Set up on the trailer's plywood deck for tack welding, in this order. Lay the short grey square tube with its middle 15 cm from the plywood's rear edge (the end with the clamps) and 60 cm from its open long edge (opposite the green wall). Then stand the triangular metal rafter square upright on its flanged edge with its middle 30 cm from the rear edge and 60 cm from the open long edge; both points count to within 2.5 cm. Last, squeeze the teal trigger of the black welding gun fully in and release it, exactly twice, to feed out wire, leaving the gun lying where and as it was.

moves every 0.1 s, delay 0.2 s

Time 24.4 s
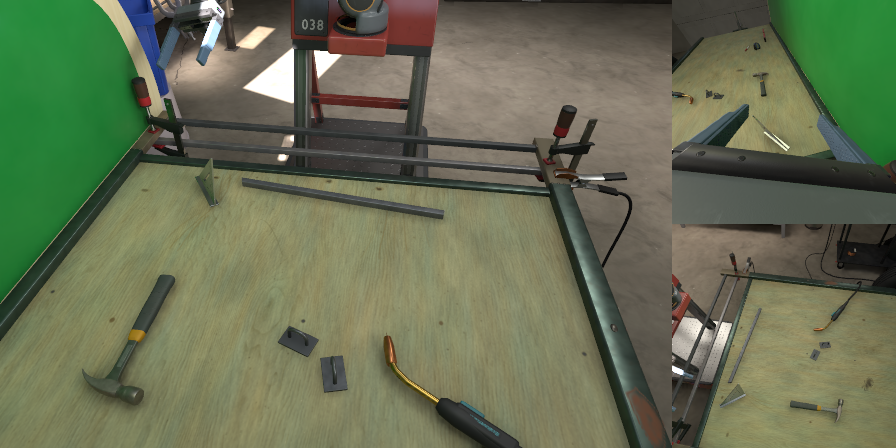C543 R404630527476549416412526540128e474504582

hold
R500502500
R500507499e500507499
R500514499e501515497
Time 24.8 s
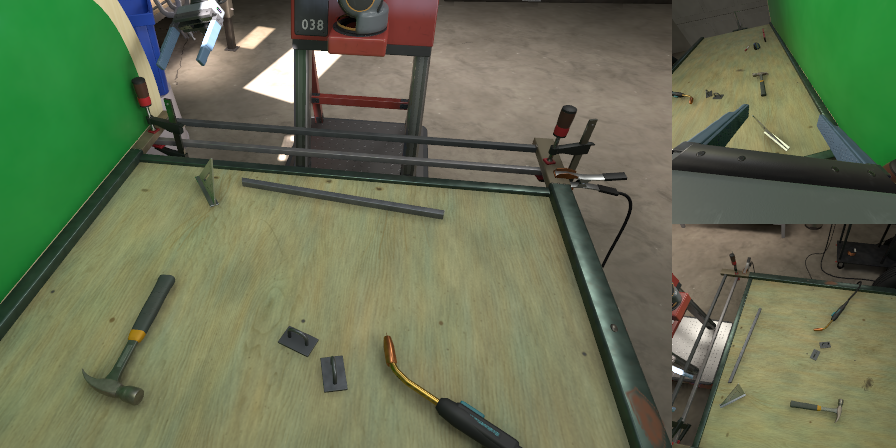C543 R404630527476549416412526540128e474504582

R500521499e500521496
R500526499e496524497
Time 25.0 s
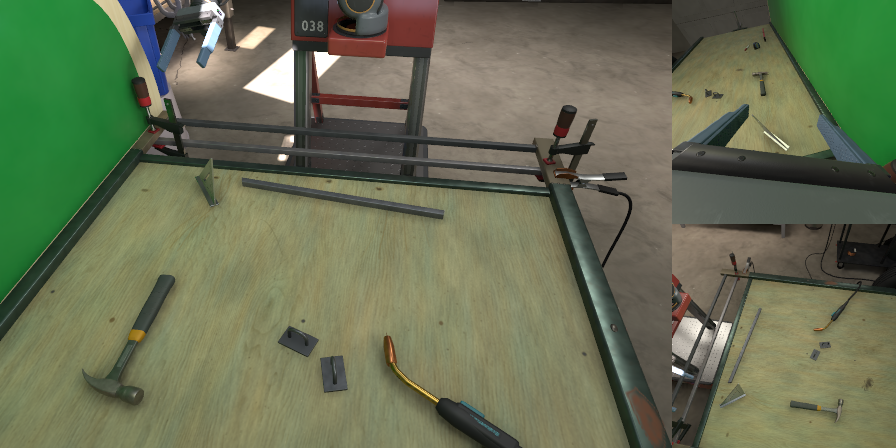C543 R404633526476549416412526540128e473507581

R500527499e495524497
R500524500e498522497
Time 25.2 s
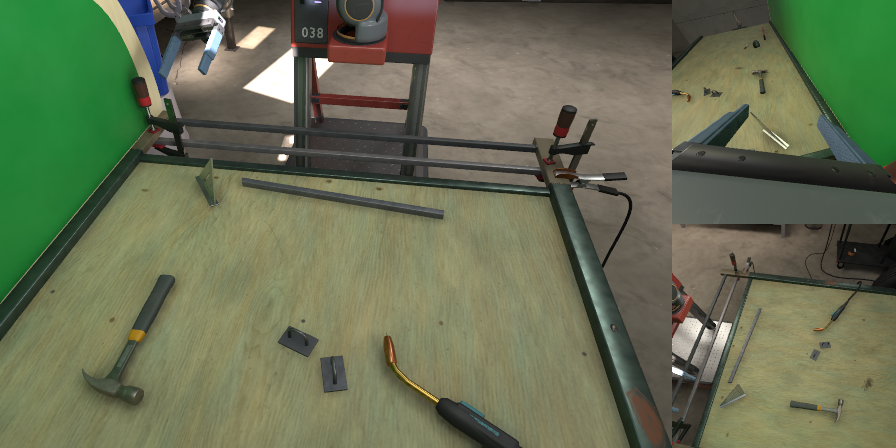C543 R403638526476549416412526540128e473512581

R500521500e500521497
R500520500e501520497
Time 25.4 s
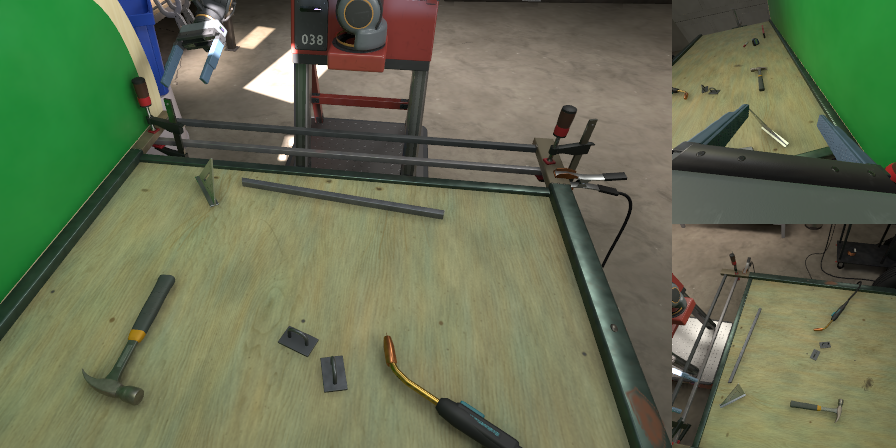C543 R403643526476549416412526540128e472515580

R500520500e501520497
R500520501e500521497
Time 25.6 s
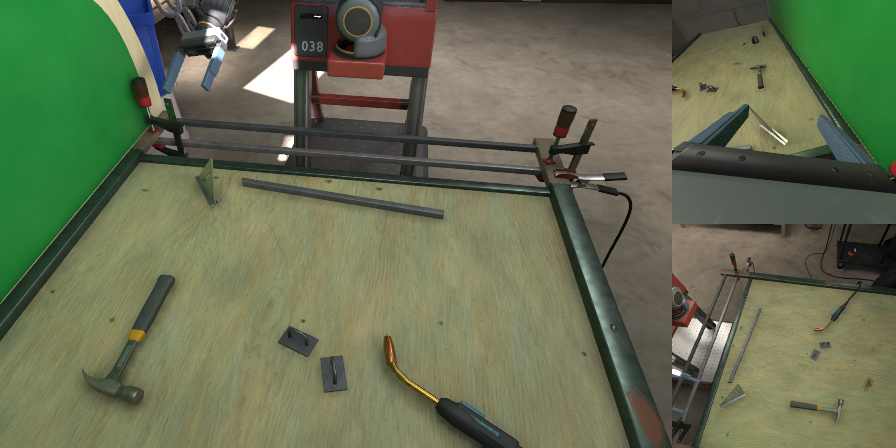C543 R404647526476549416412526540128e472519580

R500521501e500521497
R500520501e501520497
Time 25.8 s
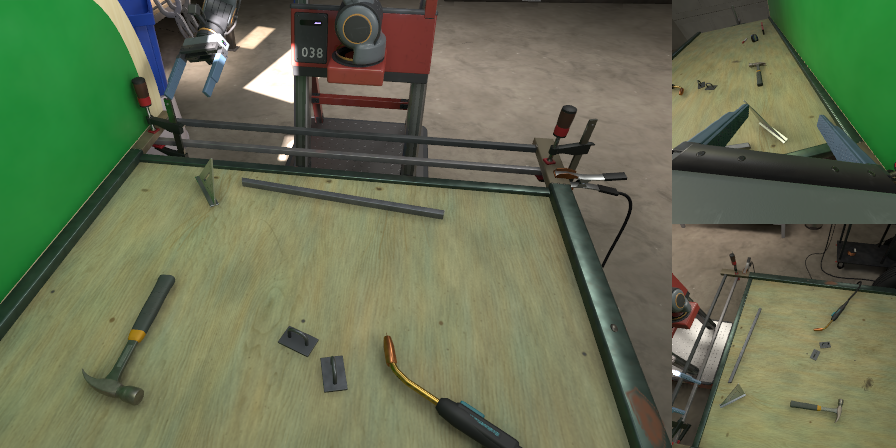C543 R403651526476549416412526540128e472524579

R501521500e501521497
R501517501e504520496
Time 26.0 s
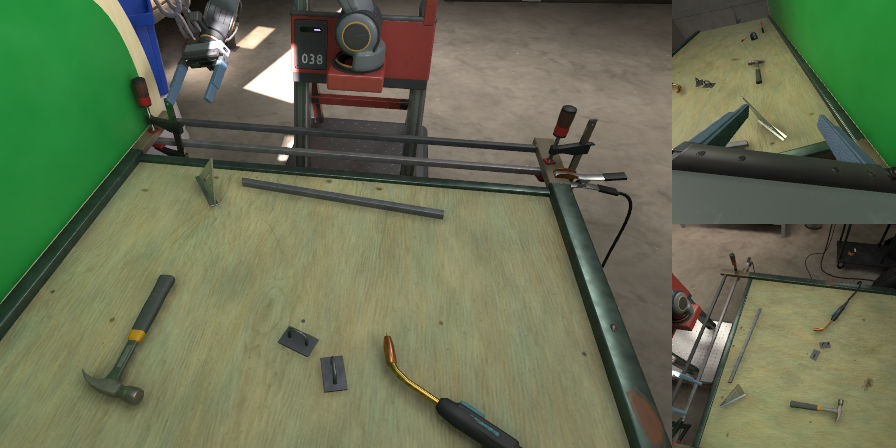C543 R403656526476549416412526540128e472528578

R500511501e506515497
hold
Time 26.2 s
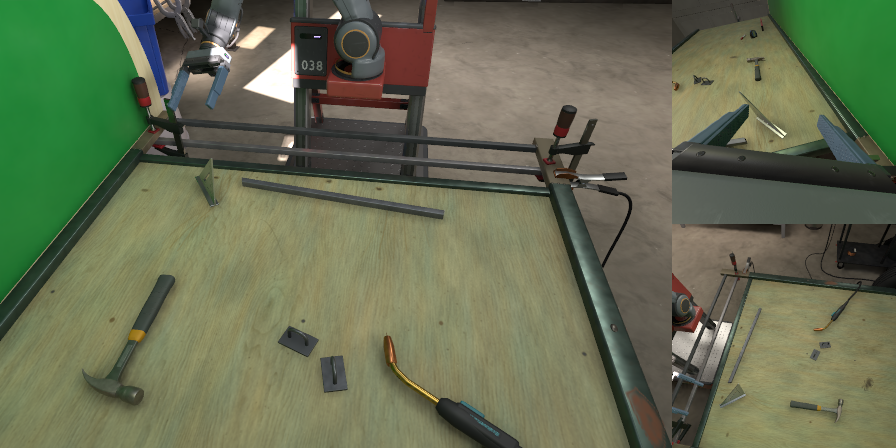C543 R404660526476549416412526540128e472533578

hold
hold
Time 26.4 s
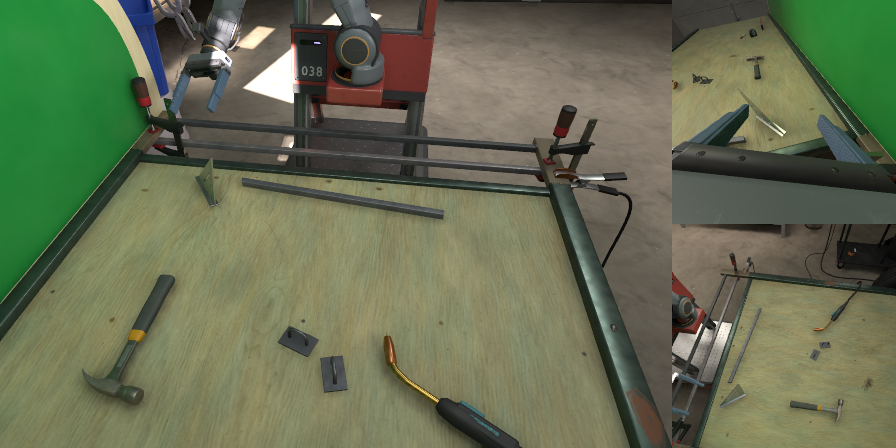C543 R404662526476549416412526540128e473537577

R500501500
hold
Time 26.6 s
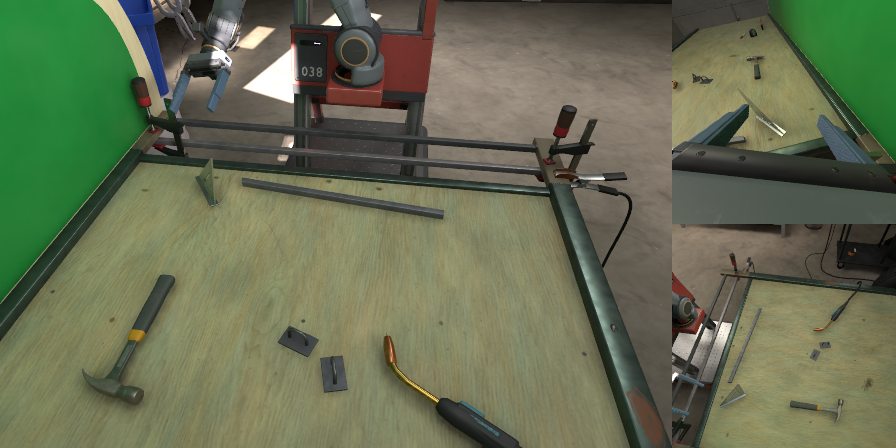C543 R404662526476549416412526540128e474536577

R502501499500499500460
R507502497500497500460
R514504494501493501460
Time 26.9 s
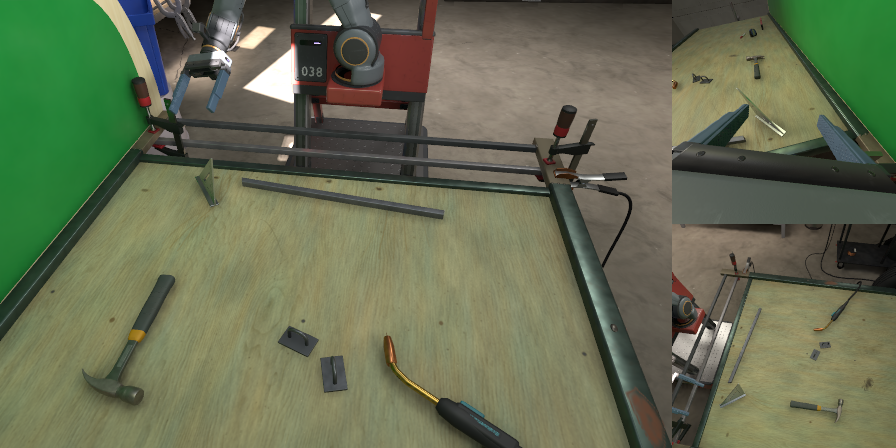C543 R404662527476549416412526540128e473537577

R522506489502489502460
R530508486502485502460
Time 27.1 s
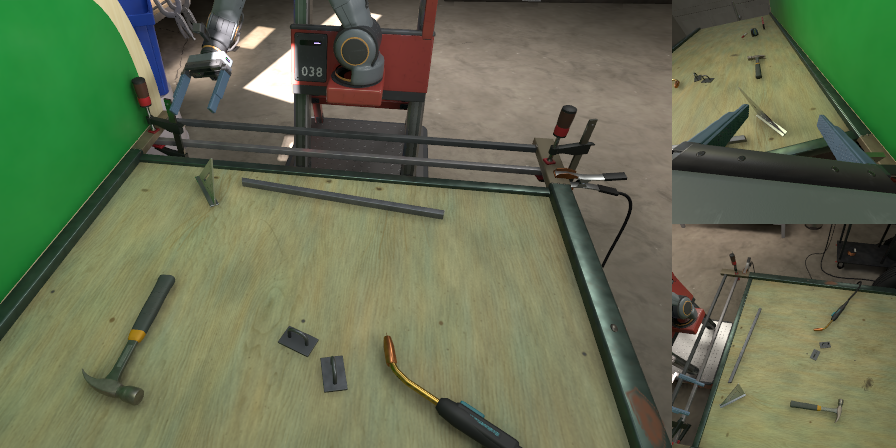C543 R405662526478549415411526538120e473537577

R535509484501482502464
R537509483501481502500
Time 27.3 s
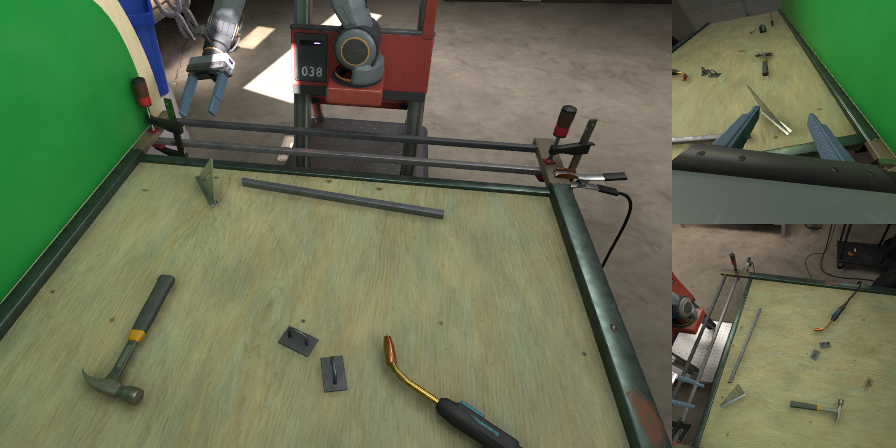C543 R411664523486550415407524529088e472537576

R537509484502481503500
R538509484502480503500
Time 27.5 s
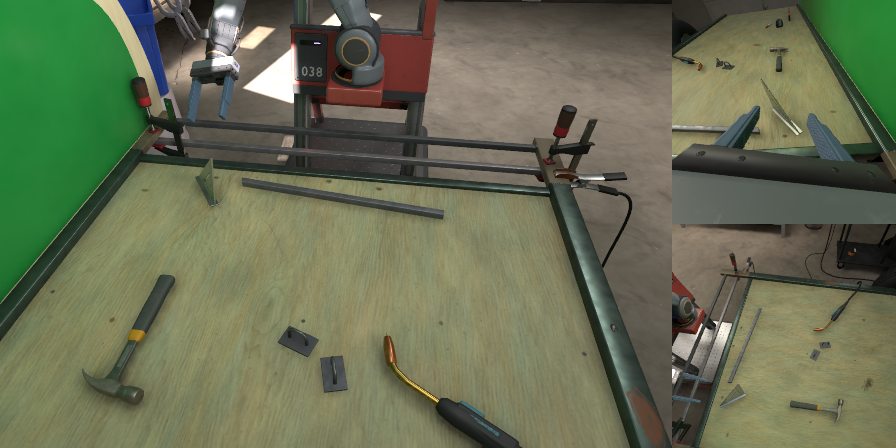C543 R416665520494550414405522520088e471537575

R538510484501480503500
R537510484501481503500
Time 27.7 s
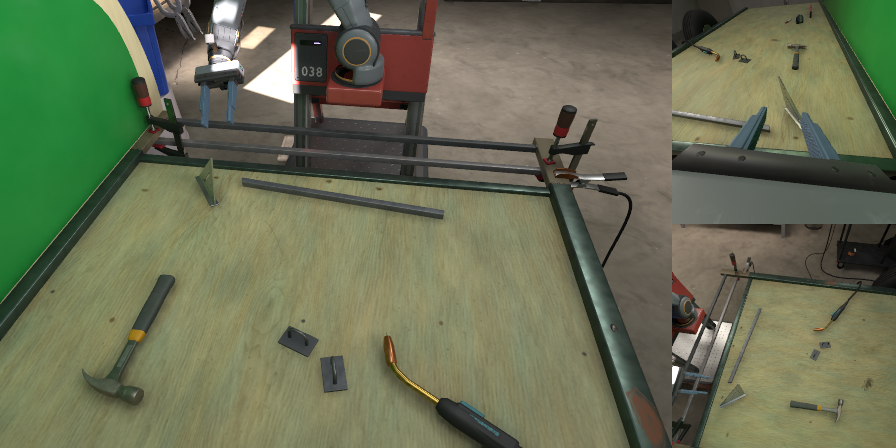C543 R426668516507552415402519503052e470538572

R537509484501481503500
R537509484501481503500
